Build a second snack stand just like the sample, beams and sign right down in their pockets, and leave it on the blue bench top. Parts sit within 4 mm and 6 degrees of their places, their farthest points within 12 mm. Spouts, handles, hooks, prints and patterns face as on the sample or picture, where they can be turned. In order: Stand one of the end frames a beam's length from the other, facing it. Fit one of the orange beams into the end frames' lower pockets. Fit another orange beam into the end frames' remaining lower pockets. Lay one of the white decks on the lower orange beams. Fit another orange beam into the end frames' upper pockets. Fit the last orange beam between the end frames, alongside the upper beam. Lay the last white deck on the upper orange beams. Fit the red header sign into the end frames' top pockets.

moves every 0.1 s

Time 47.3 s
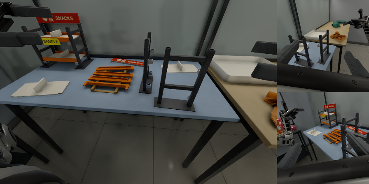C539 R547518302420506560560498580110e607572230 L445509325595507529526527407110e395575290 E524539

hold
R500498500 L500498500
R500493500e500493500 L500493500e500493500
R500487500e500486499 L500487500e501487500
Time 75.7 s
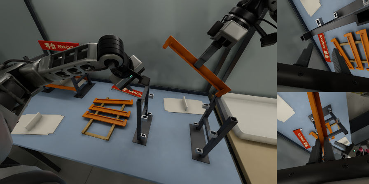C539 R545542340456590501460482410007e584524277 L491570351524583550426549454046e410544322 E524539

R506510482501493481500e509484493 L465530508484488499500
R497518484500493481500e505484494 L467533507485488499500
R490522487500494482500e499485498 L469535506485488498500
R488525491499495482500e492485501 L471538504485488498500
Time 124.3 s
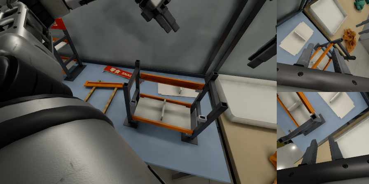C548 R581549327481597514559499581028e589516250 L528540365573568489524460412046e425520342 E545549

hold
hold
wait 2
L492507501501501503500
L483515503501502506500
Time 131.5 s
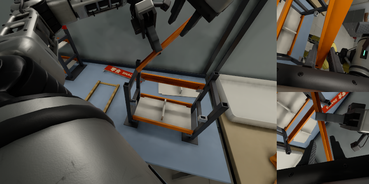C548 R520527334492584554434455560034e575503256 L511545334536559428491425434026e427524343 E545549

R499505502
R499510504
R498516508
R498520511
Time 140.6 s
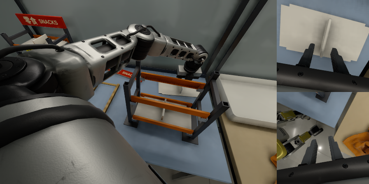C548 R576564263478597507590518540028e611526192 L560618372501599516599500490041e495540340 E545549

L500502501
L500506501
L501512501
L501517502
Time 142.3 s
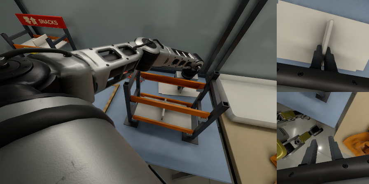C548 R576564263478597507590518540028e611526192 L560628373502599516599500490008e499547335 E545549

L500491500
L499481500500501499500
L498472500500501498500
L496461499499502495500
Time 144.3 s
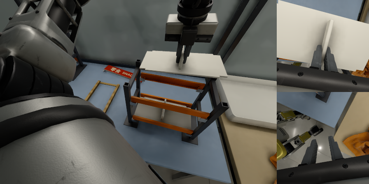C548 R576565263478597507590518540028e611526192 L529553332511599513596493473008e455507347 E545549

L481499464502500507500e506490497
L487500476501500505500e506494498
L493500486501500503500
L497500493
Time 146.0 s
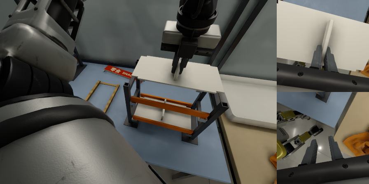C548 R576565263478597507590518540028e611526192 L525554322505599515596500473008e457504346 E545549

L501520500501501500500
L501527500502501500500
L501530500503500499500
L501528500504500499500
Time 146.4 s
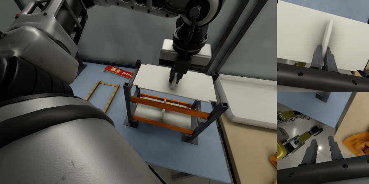C548 R576565263478597507590518540028e611526192 L525566322505598518596500473008e459508347 E545549

L501523500504500499500
L501516500
L500509500
hold
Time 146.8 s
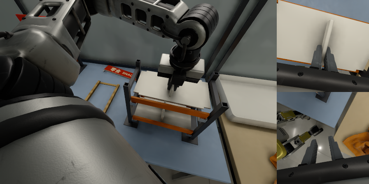C548 R576565263478597507590518540028e611526192 L525573322506598521596500473008e461511348 E545549

L500500500501500500500
hold
hold
L500501500
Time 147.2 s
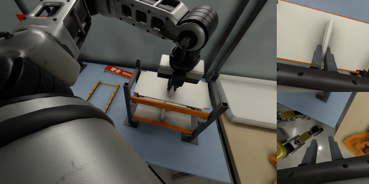C548 R576565263478597507590518540028e611526192 L525574323506597522596500473008e461511348 E545549

L500503500500500499500
L500505500e499500500
L499505500e499499500
L500504499
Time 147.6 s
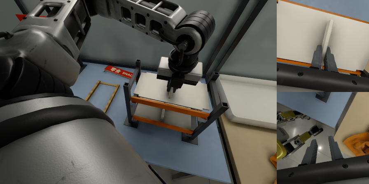C548 R576565263478597507590518540028e611526192 L525576323507597522596500473008e461512348 E545549

L500503497
L499503498498500500500
L499503500496500500500
L500504501495500499500
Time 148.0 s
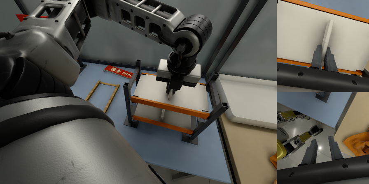C548 R576565263478597507590518540028e611526192 L525577322507598519596499473008e460513348 E545549

L500505502496500499500
L499503502497500499500
L497502501
L498503500500500501500
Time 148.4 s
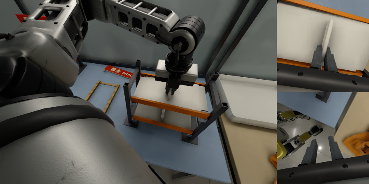C548 R576565263478597507590518540028e611526192 L525579323508599514596496473008e457515349 E545549

L500504500501500502500
L501505500501500502500
L501505500501500502500
hold
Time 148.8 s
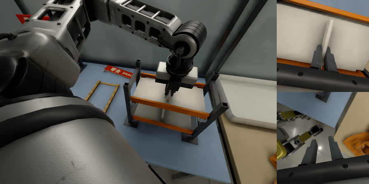C548 R576565263478597507590518540028e611526192 L525581323504599515596500473008e460515349 E545549

hold
hold
L500501500
L500500500500500500524
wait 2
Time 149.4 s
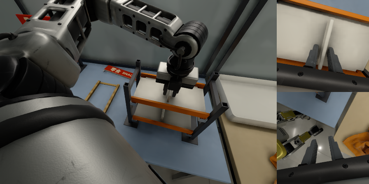C548 R576565263478597507590518540028e611526192 L525581323504599515596500473032e460515349 E545549

hold
L500499500
L500494499
L499487499
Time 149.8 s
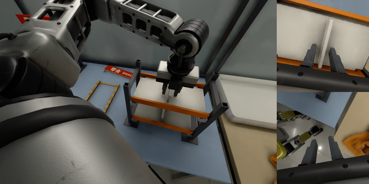C548 R576565263478597507590518540028e611526192 L525579322504599515596500473032e460515349 E545549

L497477500500499500500
L494469505500497500500
L489466514500494501500
L483468525499490502500
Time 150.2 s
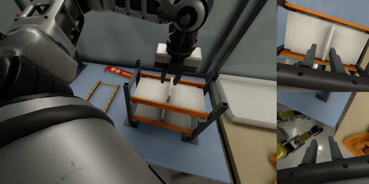C548 R576565263478597507590518540028e611526192 L521566327502599515598501479032e455510348 E545549

L478474535499487502500e469495496
L474480542499485502527e467499495
L470486544500484502500
L468492544500484502540
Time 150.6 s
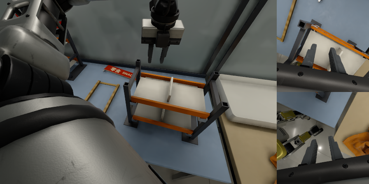C548 R576565263478597507590518540028e611526192 L509558344497599514600503502032e441510346 E545549

L467501543501484502540
L467510542501484502540
L469518542501484502519
L471524542502483501500
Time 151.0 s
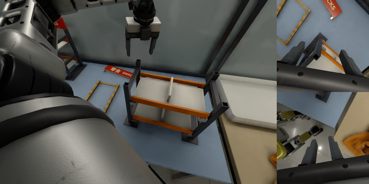C548 R576565263478597507590518540028e611526192 L495563363491599513596505526084e430516344 E545549

L474527541502484501500
L475529541502484501500e493508498
L477531540503484501500e496505499
L478532540504484501500
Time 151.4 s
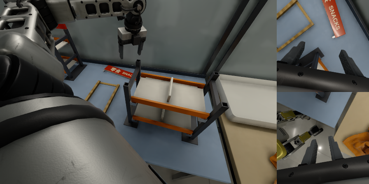C548 R576565263478597507590518540028e611526192 L484576381486598513587506549084e426521343 E545549

L478534539504484501500
L478535539504484501500
L479536538504484502500
L480537536504484502500
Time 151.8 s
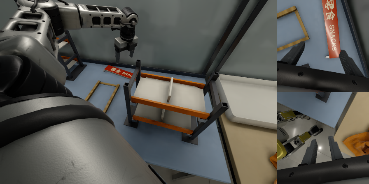C548 R576565263478597507590518540028e611526192 L474592397480597514572505569084e429524344 E545549

L481539534505484502500
L481541532505484502500
L482542530505485502500
L483542527505487502500
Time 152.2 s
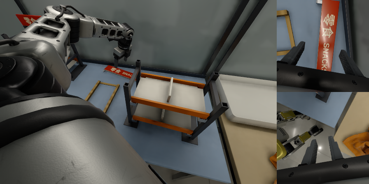C548 R576565263478597507590518540028e611526192 L465610411473595515554502584084e439530348 E545549

L486537522504490502500
L490530516503493501500
L495519510502496501500
L498510505
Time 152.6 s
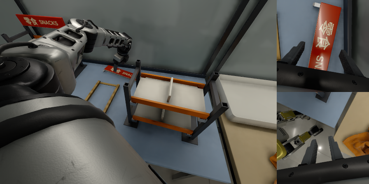C548 R576565263478597507590518540028e611526192 L460621417469594515546500589084e449539349 E545549

hold
hold
hold
hold
R498499508501501501500 L499503501
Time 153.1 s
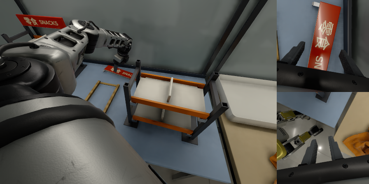C548 R576565263478597507590518540028e611526192 L461621417470594516546500589084e450540349 E545549

R495497517502501502500 L498506501
R491494529504503505500 L497512502500499500500
R487492540506504507508 L495516503
R485490549507505509500 L494518503
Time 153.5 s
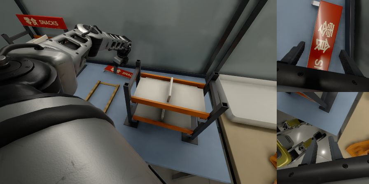C548 R573563275471595513590522537028e612527201 L459626418469594515545500589084e452543349 E545549

R484489554508506510500 L494518503
R483489556508506510500 L496513502
R483488556508506510500 L497507501501500500460
R483487556509506510500e490500535 L499503501501500500460
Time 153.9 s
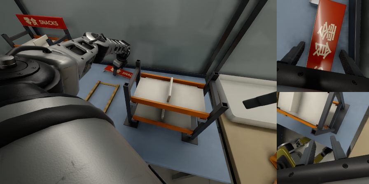C548 R565558298459588526589532532036e609528218 L457631419470594516545500589072e456549347 E545549

R483488555509506509500 L499500501500500500460
R484488556509506509500 L500497500500500500490
R484487556509506510500 L500492500500500500490
R484487556509507510500 L501483500500500499490
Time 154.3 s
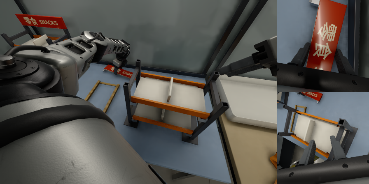C548 R558552323450577540586541529036e603529233 L457630419469594516545500589060e455547348 E545549

R485488555508507510500 L504475498501500498500e480473503
R486488551508506509500 L509466494502501496500e470466502
R488489545507505508500 L515461490502503492500
R491492533506504505500 L522457486504505489500
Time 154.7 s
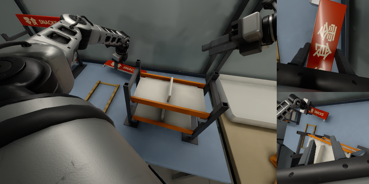C548 R551547345444565552582550527036e593530247 L461616417476595519547494588060e442534348 E545549

R494495521504503503500 L528456483506506486500
R498497510 L532456480506507485500
L534457479506508485500
R501500500501500500500 L535458479507509485500
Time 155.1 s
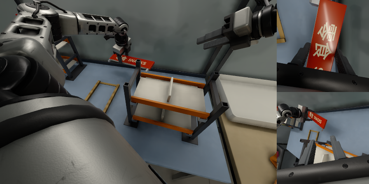C548 R550546350443561555581552526036e589530251 L474597409499595530552475581060e425527342 E545549

R501500500 L536460478508509486500
R500500500 L539463476509510487500
L540465474509510487500
L541468473509511488500
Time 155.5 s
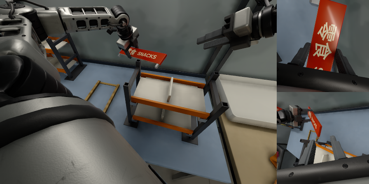C548 R550546350443561556581552527036e590530250 L490581398523588541556454569060e417527338 E545549

L543470473510511489500
L544471473511511489500
L544473472512511490500
L544474472513511490500e508495504
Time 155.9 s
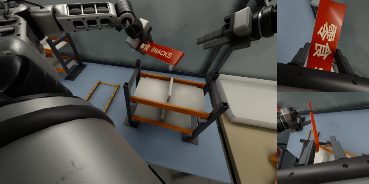C548 R550546350443561556581552527036e590530250 L509568386543576549557435550060e417526338 E545549

L545475473513510491500e511492507
L545477473514510491500
L543480475514509492500
L536485479512507493500
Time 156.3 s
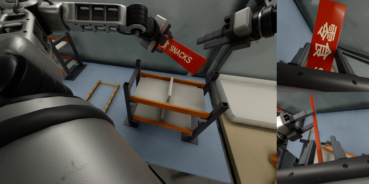C548 R550546350443561556581552527036e590530250 L529558375560558556553420526060e424524342 E545549

L529489484510505494500
L518494490506503497500
L509497495503502499500
L503499499501501499500
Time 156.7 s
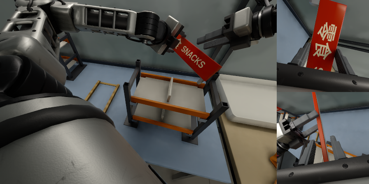C548 R550546350443561556581552527036e590530250 L537555370565548558550415515060e430523344 E545549

hold
hold
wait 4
L499500500
hold
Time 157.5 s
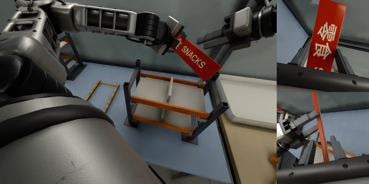C548 R550546350443561556581552527036e590530250 L538555370566548558550414514060e429524344 E545549

hold
hold
R497502503
R494506506
R489510510
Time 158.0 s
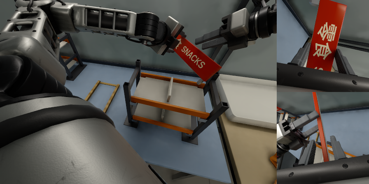C548 R549547352443561556581552527036e588531251 L537555370566548558550414514060e429524344 E545549

R487513513500500501500
R486514514
R488513513
R491509509501500500500
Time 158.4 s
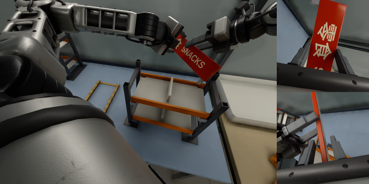C548 R543552357443560555581552527036e583533256 L537555370566548558550414514060e429524344 E545549

R494505505
R498503502
hold
R500500500
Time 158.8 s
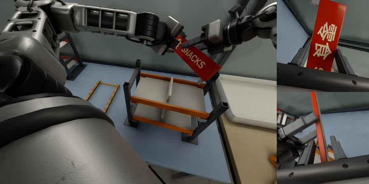C548 R541554359443560556581552527036e581534257 L537555370566548558550414514060e429524344 E545549

R500499500500500500464
hold
R500500500
hold
